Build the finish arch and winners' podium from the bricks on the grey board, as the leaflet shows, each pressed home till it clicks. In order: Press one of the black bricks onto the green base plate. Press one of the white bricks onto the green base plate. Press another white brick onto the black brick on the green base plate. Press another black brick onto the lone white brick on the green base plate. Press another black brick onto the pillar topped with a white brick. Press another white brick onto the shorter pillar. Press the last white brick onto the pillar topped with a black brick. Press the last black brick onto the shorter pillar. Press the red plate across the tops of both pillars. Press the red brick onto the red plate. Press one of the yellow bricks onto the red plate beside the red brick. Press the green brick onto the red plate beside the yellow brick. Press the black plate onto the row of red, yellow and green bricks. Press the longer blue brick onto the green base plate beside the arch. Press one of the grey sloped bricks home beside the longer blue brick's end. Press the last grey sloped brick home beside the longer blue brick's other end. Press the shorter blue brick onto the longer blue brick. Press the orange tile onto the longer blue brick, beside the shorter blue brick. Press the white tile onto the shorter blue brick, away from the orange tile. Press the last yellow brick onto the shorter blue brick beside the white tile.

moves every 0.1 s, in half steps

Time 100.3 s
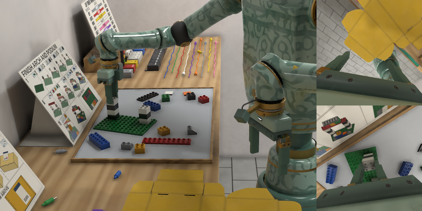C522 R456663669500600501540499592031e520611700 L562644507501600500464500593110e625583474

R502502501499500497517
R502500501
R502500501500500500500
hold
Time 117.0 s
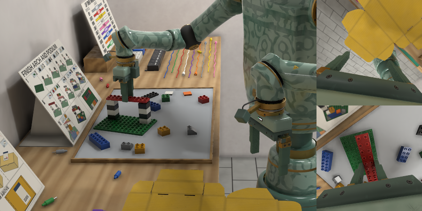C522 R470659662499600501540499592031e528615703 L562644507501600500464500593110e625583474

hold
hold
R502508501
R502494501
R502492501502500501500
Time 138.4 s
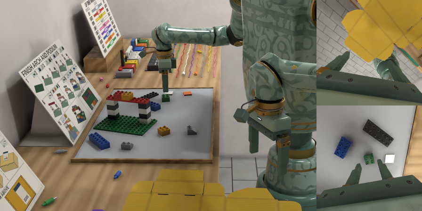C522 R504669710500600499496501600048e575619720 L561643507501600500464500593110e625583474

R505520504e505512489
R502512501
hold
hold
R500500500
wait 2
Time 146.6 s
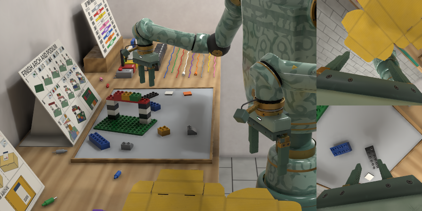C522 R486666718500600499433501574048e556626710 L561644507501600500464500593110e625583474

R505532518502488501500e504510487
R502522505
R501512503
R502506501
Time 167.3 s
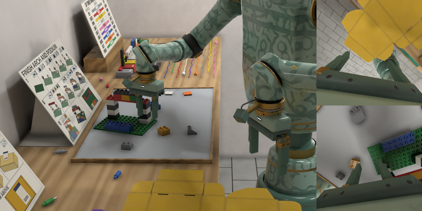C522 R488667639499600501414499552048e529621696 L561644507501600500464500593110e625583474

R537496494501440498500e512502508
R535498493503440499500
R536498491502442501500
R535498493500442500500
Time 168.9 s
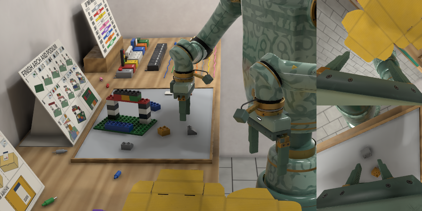C522 R521666632500600500478500402048e538625700 L561644507501600500464500593110e625583474

R525514494502454501500
R518518495500468500500
R512520499500482500500e521512497
R504516500500492500500
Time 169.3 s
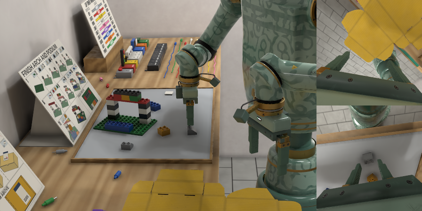C522 R524670632500600500500500400048e541627700 L561644507501600500464500593110e625583474

R503512499
hold
hold
hold
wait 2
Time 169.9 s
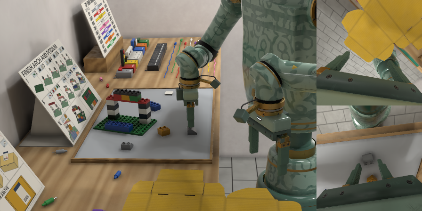C522 R524671631500600500500500400048e543628700 L561644507501600500464500593110e625583474

R502508505
R503516508500498500500
R502522505
R502524501
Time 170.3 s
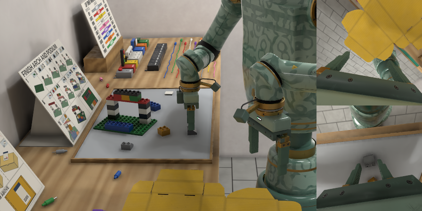C522 R525675632500600500501500400048e545628701 L561644507501600500464500593110e625583474

R500522500
R500514500
R500508500
R500504500500500500460
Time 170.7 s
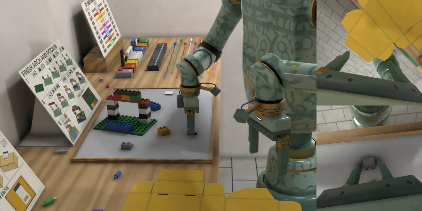C522 R525678632500600500501500400048e546629700 L561644507501600500464500593110e625583474

R500500500500500500460
R500500500500500500460
hold
R499496502500502500500
R492480503500510500500
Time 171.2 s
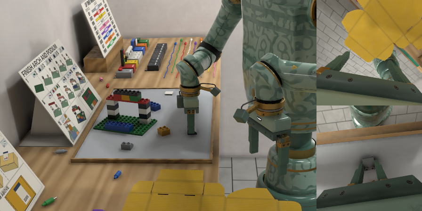C522 R525678632500600500500500400031e546629701 L561644507501600500464500593110e625583474

R479466505500522500500
R466466510500538500500e483494498
R459472511498552499500
R454476513498560499500
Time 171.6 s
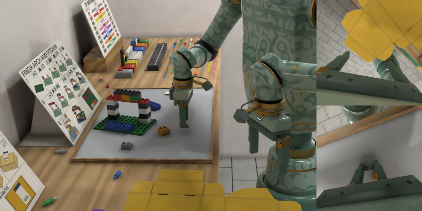C522 R519672634500600500479500402031e542627701 L561644507501600500464500593110e625583474

R451480514500562500500
R449484513500560500500
R449484513498560499500e481492497
R451484514498560499500e482492496
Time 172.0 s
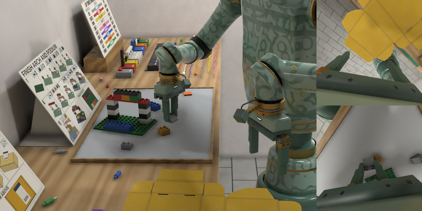C522 R506668637500600500432500426031e537624700 L561644507501600500464500593110e625583474

R452484512500560500500e479490497
R452486512500560500500e478488496
R451486514499560502500e479488497
R451484514497560501500e479486497
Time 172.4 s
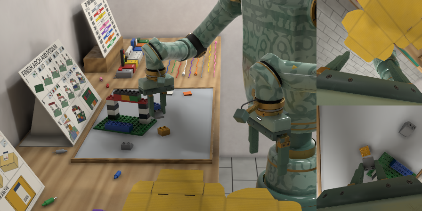C522 R495665639500600500406500465031e532622699 L561644507501600500464500593110e625583474

R451484514498560499500e476486495
R449484513500560500500e475486492
R451486514500560500500e477486493
R451484514499560502500e478486491
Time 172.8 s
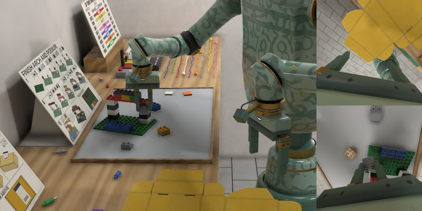C522 R484662642500600500401500510031e527619698 L561644507501600500464500593110e625583474

R451484514497560501500e478486491
R452484512498560499500e477486489
R452486512500560500500e475486488
R452486512499560502500e476486486
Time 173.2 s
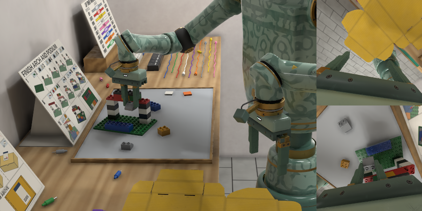C522 R474659644500600500413500549031e522615695 L561644507501600500464500593110e625583474

R451484514499560502500e478486487
R449484513497562501500e477484484
R449488513498560499500e476486481
R451494514500560500500e477488478
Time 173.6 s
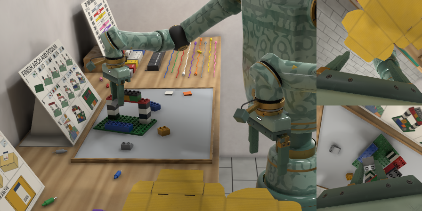C522 R463656647500600500445500583031e517612692 L561643507501600500464500593110e625583474

R451502514500560500500
R454512513499560502500
R459524511499560502500
R467536508499560502500
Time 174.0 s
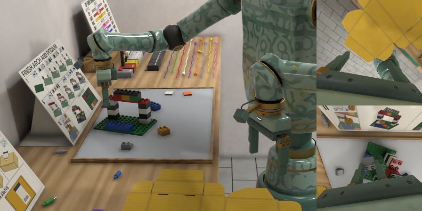C522 R451658650501600500494500600031e513610686 L561644507501600500464500593110e625583474

R475546506499560502500
R485548504501554503500
R492548503502546501500
R497542501500530500500
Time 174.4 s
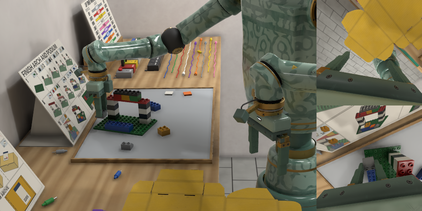C522 R447669651500600501535499594031e512612681 L561644507501600500464500593110e625583474

R500534500499514502500
R500522500
R500512500
R502506501500500500500
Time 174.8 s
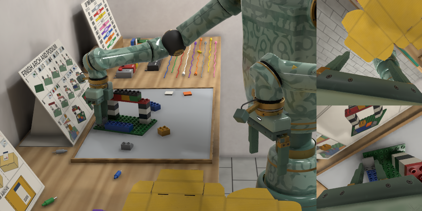C522 R447674651500600500541500591031e513613679 L561644507501600500464500593110e625583474

R502502501
hold
hold
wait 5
R503500499501500498500
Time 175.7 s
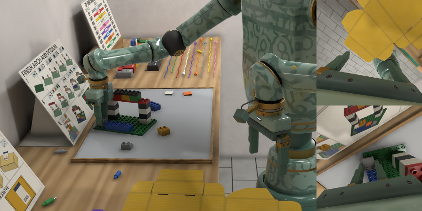C522 R447675651500600500541500591031e513613679 L561644507501600500464500593110e625583474

R504502500
R504504500499502497500
R504504500500502496500
R503504499
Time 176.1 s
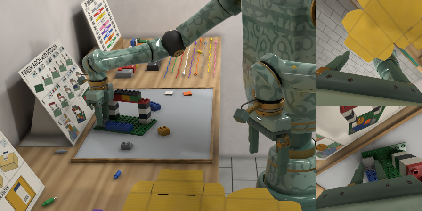C522 R448676651503600501541498591031e513613678 L561644507501600500464500593110e625583474

R501504498
R502506501
R502506501
R502510501
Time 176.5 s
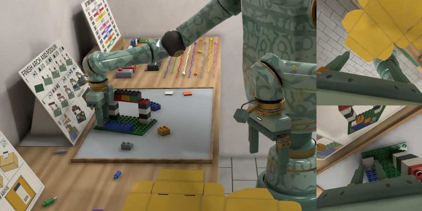C522 R448676651503600501541498591031e513614678 L561644507501600500464500593110e625583474

R502514501
R502516501
R502516501
hold
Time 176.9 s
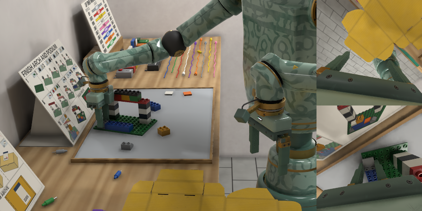C522 R448677651502600501541498591031e512614677 L562644507501600500464500593110e625583474

R502516501
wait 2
R502508501
R502502501500500500517
R502500501
